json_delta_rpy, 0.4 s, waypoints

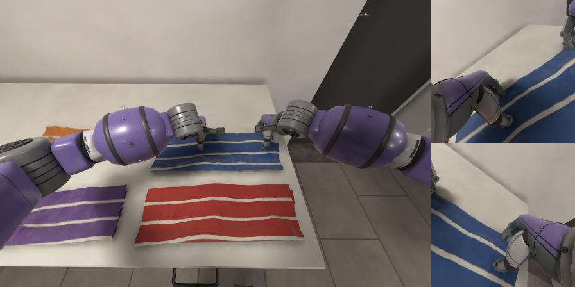R 554 -170 815, -1 2 -100, 100 0 -1, 48, tips 15 15 124, 21 78 125, 4 78 125, -13 79 122. L 546 51 816, 0 -2 -100, -100 0 0, 45, tips 14 -17 124, 21 -76 126, 4 -77 125, -13 -77 122. Base. Head 0 52. Camera 169 0 1280, 62 0 -79, 0 -100 0

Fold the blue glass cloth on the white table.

{"right": {"position": {"x": -2.5, "y": 0.0, "z": -2.0}, "rotation": {"roll": 0.0, "pitch": -0.1, "yaw": 0.0}, "grip": 0.44, "thumb": {"thumb_x": 0.3, "thumb_y": 3.5, "thumb_z": 0.0}, "index": {"index_x": 0.0, "index_y": -2.1, "index_z": 0.0}, "middle": {"middle_x": 1.0, "middle_y": -1.1, "middle_z": 0.0}, "ring": {"ring_x": 0.0, "ring_y": -4.7, "ring_z": 0.0}}, "left": {"position": {"x": -1.5, "y": 0.0, "z": -2.2}, "rotation": {"roll": 0.0, "pitch": 0.1, "yaw": 0.0}, "grip": 0.41, "thumb": {"thumb_x": 0.3, "thumb_y": -3.5, "thumb_z": 0.0}, "index": {"index_x": 0.0, "index_y": 2.1, "index_z": -0.6}, "middle": {"middle_x": 0.7, "middle_y": 1.6, "middle_z": -0.1}, "ring": {"ring_x": 0.0, "ring_y": 4.8, "ring_z": 0.0}}, "base": {"forward": 0.1, "left": 0.0, "turn_left": 0.0}, "head": {"pan": 0.0, "tilt": 0.1}}
